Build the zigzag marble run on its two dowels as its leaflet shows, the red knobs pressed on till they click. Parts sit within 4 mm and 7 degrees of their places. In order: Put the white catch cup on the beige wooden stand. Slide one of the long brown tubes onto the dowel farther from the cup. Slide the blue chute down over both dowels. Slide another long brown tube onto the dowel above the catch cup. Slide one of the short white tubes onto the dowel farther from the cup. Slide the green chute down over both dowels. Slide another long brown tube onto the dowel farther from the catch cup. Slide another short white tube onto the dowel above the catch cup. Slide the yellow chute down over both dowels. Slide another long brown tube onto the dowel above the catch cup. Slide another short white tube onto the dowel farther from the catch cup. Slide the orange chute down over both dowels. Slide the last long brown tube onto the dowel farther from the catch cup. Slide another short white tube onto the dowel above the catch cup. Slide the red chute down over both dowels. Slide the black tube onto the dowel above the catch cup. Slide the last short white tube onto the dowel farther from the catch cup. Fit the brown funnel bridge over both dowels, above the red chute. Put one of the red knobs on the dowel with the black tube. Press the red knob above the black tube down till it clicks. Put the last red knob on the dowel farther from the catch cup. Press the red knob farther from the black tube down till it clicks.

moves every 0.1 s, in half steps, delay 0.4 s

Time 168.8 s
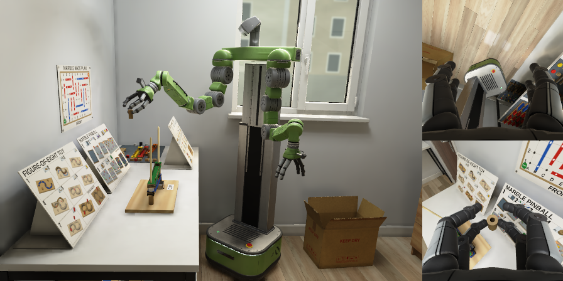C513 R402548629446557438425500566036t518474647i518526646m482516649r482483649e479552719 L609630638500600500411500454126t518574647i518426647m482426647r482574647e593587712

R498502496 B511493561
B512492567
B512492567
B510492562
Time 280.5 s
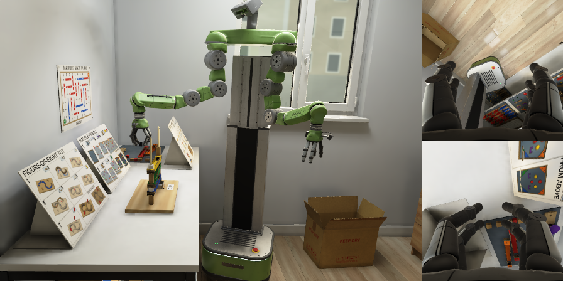C513 R400607699505600504402504519034t518475647i518525646m482525647r482475647e472540715 L638607644500600500436500423126t518574647i518426647m482426647r482574647e595562706

R500518627502496501500
R500518626500494500500
R498518627498494499500
R496518626497494501500
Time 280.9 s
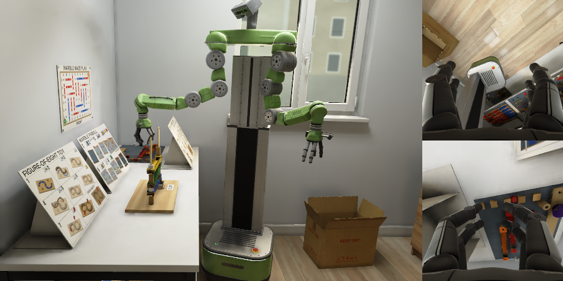C513 R401611726505600506401504515034t518475647i518525646m482525647r482475647e474543723 L638607644500600500436500423126t518574647i518426647m482426647r482574647e595562706

R495516628497494501500
R495516628496494500500
R493514623495494502500
R493514612495494502500
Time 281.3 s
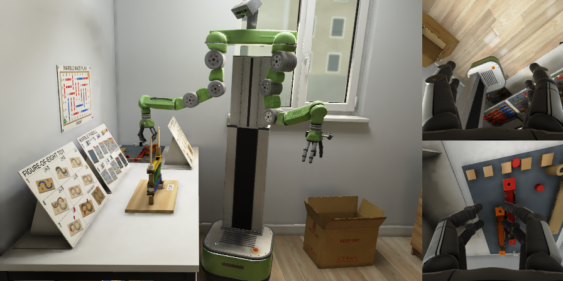C513 R400616753506600505401505511034t518475647i518525646m482525647r482475647e472544731 L638607644500600500436500423126t518574647i518426647m482426647r482574647e595562706

R494510584497496501500
R496504552499498502500
R498500525
R500498511
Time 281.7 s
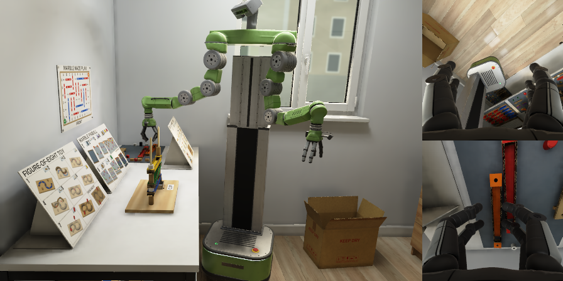C513 R399619779506600500400506506034t518475647i518525646m482525647r482475647e464542743 L638607644500600500436500423126t518574647i518426647m482426647r482574647e595562706

hold
R501498498500500500500
R501500498
hold
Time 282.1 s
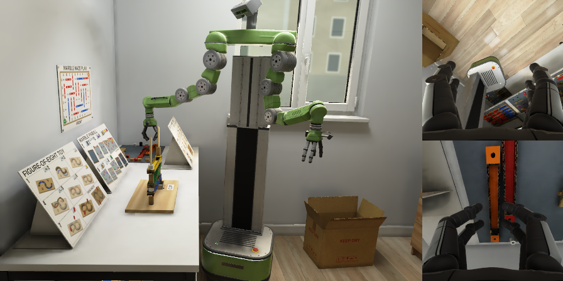C513 R398621789505600499400505505034t518475647i518525646m482525647r482475647e460539751 L638606644500600500436500423126t518574647i518426647m482426647r482574647e595562706

R502500501
R503510499
R504526500
R507542499
